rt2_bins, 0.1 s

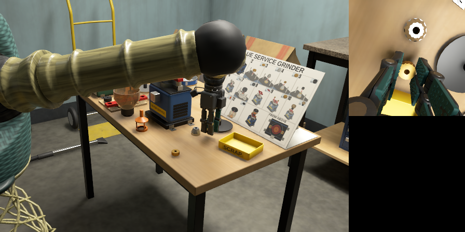R 736 -325 47, -1 0 -100, 99 12 -1, 23. Base. Camera -152 -1059 611, 63 66 -41, 73 -68 2

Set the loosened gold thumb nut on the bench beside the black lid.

0 128 128 123 128 128 128 209 128 128 128
